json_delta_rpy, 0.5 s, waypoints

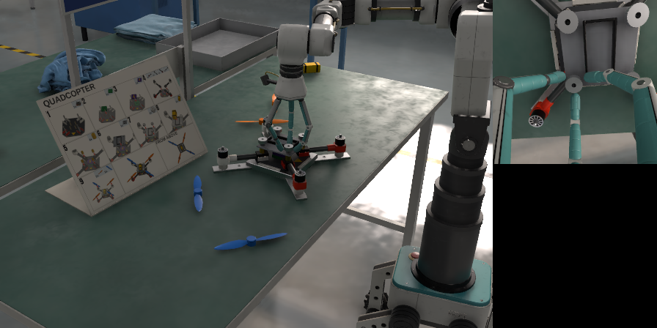R 454 237 87, 0 0 -100, -73 -69 0, 31, tips 0 -22 199, 18 11 199, -19 11 200. Base. Camera 52 1594 817, 32 -81 -49, -93 -36 0

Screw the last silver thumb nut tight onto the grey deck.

{"arm": {"position": {"x": 0.1, "y": 0.2, "z": -0.7}, "rotation": {"roll": -0.1, "pitch": 0.0, "yaw": -19.3}, "grip": 0.12, "thumb": {"thumb_x": 0.0, "thumb_y": 2.5, "thumb_z": 0.1}, "index": {"index_x": -5.3, "index_y": -3.9, "index_z": 0.5}, "middle": {"middle_x": 4.3, "middle_y": -2.3, "middle_z": 0.2}}, "base": {"forward": 0.0, "left": -0.3, "turn_left": 0.0}}
